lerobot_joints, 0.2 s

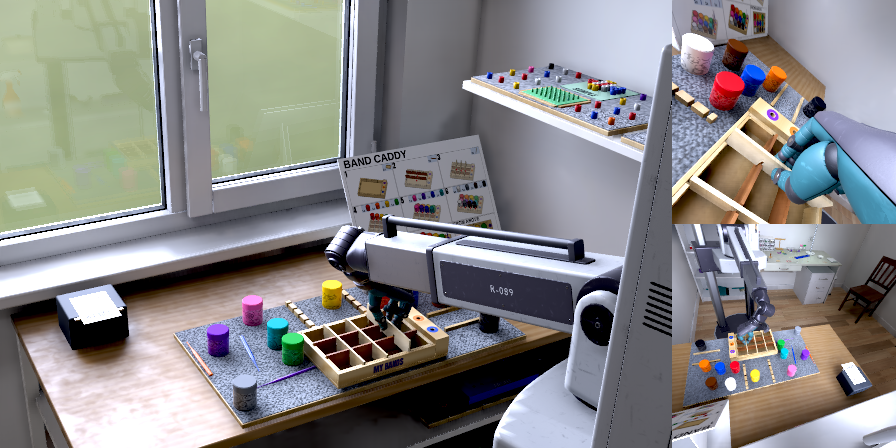R joints 7 75 149 -37 -82 106, 642 -181 67, 2 0 -100, -26 -97 0, 0, tips 15 40 121, 23 53 121, 6 53 123, -8 28 64, -17 31 56. Torso joints 691. Base. Camera -386 1012 1000, 64 -65 -41, -70 -71 3
{"j1.pos": 6.6, "j2.pos": 74.8, "j3.pos": 149.0, "j4.pos": -37.0, "j5.pos": -82.1, "j6.pos": 106.4, "grip.pos": 0, "thumb_x.pos": 15.0, "thumb_y.pos": 40.2, "thumb_z.pos": 121.4, "index_x.pos": 23.0, "index_y.pos": 52.6, "index_z.pos": 120.5, "middle_x.pos": 6.3, "middle_y.pos": 52.5, "middle_z.pos": 123.0, "ring_x.pos": -7.7, "ring_y.pos": 28.3, "ring_z.pos": 63.9, "little_x.pos": -17.0, "little_y.pos": 30.8, "little_z.pos": 56.2, "t1.pos": 691.4, "forward.pos": 0.0, "left.pos": 0.0, "turn_left.pos": 0.0}

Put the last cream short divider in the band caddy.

{"j1.pos": 6.6, "j2.pos": 74.7, "j3.pos": 150.5, "j4.pos": -37.0, "j5.pos": -82.3, "j6.pos": 106.2, "grip.pos": 0, "thumb_x.pos": 22.5, "thumb_y.pos": 81.6, "thumb_z.pos": 91.7, "index_x.pos": 17.8, "index_y.pos": 32.2, "index_z.pos": 110.1, "middle_x.pos": 3.6, "middle_y.pos": 28.4, "middle_z.pos": 106.9, "ring_x.pos": -7.9, "ring_y.pos": 28.4, "ring_z.pos": 62.4, "little_x.pos": -16.5, "little_y.pos": 31.0, "little_z.pos": 57.5, "t1.pos": 691.4, "forward.pos": 0.0, "left.pos": 0.1, "turn_left.pos": 0.0}
